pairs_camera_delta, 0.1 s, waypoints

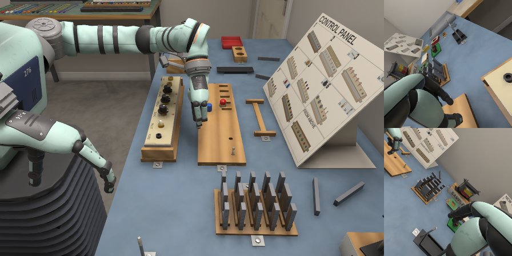R -159 69 353, 1 81 59, 100 0 -2, 81, tips 13 -10 103, 18 89 104, 3 90 105. L 13 -17 667, 0 81 59, -23 -58 79, 10, tips 13 -24 104, 13 -55 105, 5 -37 62. Base. Camera 457, -1 -81 -59

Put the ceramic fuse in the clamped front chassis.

R: position x=-1 y=-1 z=+0 rotation rx=+0.0 ry=+0.1 rz=-0.3 | L: position x=+59 y=+15 z=-17 rotation rx=-0.1 ry=-0.1 rz=-1.0 thumb thumb_x=+0 thumb_y=+1 thumb_z=+0 index index_x=+0 index_y=+0 index_z=+0 middle middle_x=+0 middle_y=+0 middle_z=+0 | base forward=+0 left=+0 turn_left=+0.0
